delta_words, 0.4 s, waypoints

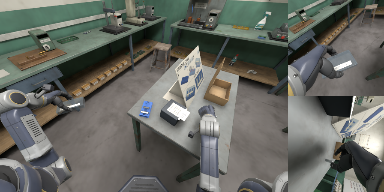R 397 544 345, 79 59 17, -22 0 98, 17, tips 15 24 124, 15 69 126, 6 44 74, -10 40 66, -21 39 59. L -401 452 363, 34 93 15, 39 0 -92, 61, tips 15 -8 125, 24 -84 125, 6 -85 126, -10 -43 55, -22 -42 51. Base. Camera 594, 0 73 69, 100 0 0

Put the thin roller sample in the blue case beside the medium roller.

R right 40 down 28 away 9 tipaway 0 open 1t500500500i500500500m500500500r500500499l499500500 L right 0 close 15t501486499i500507500m500505500r500500500l501500501 B500500500
